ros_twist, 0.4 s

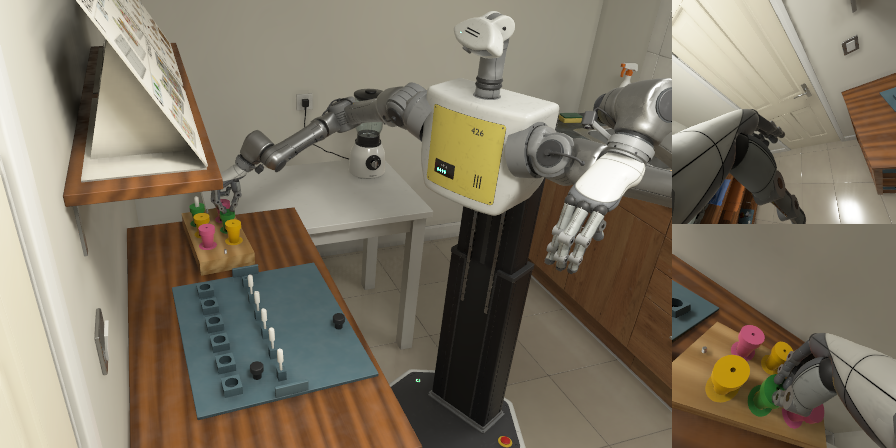R 411 -671 991, 0 0 -100, 86 -51 0, 9, tips 16 38 134, 25 63 135, 7 63 135, -11 43 72. L 509 483 1426, 0 0 -100, -100 0 0, 104, tips 9 10 133, 25 -112 135, 7 -113 135, -11 -113 131. Base. Camera 1328 794 1901, -60 -63 -49, -73 68 2

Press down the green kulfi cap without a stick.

right_twist: {linear: {x: -0.001, y: 0.005, z: -0.029}, angular: {x: 0.00, y: 0.00, z: 0.00}}
right_gripper: {position: 0.009}
right_thumb: {thumb_x: 0.000, thumb_y: 0.000, thumb_z: 0.000}
right_index: {index_x: 0.000, index_y: 0.000, index_z: 0.000}
right_middle: {middle_x: 0.000, middle_y: 0.000, middle_z: 0.000}
right_ring: {ring_x: 0.000, ring_y: 0.000, ring_z: 0.000}
left_twist: {linear: {x: -0.003, y: 0.007, z: -0.002}, angular: {x: 0.00, y: 0.00, z: 0.00}}
left_gripper: {position: 0.104}
left_thumb: {thumb_x: 0.000, thumb_y: 0.000, thumb_z: 0.000}
left_index: {index_x: 0.000, index_y: 0.000, index_z: 0.000}
left_middle: {middle_x: 0.000, middle_y: 0.000, middle_z: 0.000}
left_ring: {ring_x: 0.000, ring_y: 0.000, ring_z: 0.000}
cmd_vel: {linear: {x: 0.000, y: 0.000}, angular: {z: 0.000}}
